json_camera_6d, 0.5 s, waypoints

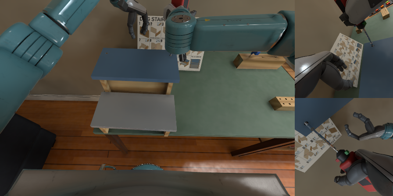R 139 -309 420, 71 -56 43, -70 -58 41, 0, tips 18 23 126, 20 41 105, 5 34 94. L -39 -281 518, 0 55 83, -73 57 -38, 40, tips 15 -19 124, 21 -74 125, 4 -75 125. Base. Camera 1369, 0 -56 -83
{"right": {"position": [0.139, -0.309, 0.420], "rotation": [-0.021, 0.596, 0.803, -0.703, -0.580, 0.412], "gripper": 0.000, "thumb": [0.018, 0.023, 0.126], "index": [0.020, 0.041, 0.105], "middle": [0.005, 0.034, 0.094]}, "left": {"position": [-0.039, -0.281, 0.518], "rotation": [0.684, 0.608, -0.403, -0.729, 0.568, -0.381], "gripper": 0.040, "thumb": [0.015, -0.019, 0.124], "index": [0.021, -0.074, 0.125], "middle": [0.004, -0.075, 0.125]}, "base": [0.000, 0.000, 0.000]}

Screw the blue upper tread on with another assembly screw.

{"right": {"position": [0.139, -0.305, 0.425], "rotation": [-0.011, 0.597, 0.802, -0.699, -0.578, 0.421], "gripper": 0.000, "thumb": [0.018, 0.030, 0.126], "index": [0.019, 0.031, 0.098], "middle": [0.005, 0.027, 0.077]}, "left": {"position": [-0.040, -0.281, 0.518], "rotation": [0.684, 0.608, -0.403, -0.729, 0.568, -0.381], "gripper": 0.040, "thumb": [0.015, -0.019, 0.124], "index": [0.021, -0.074, 0.125], "middle": [0.004, -0.075, 0.125]}, "base": [0.000, -0.001, 0.000]}
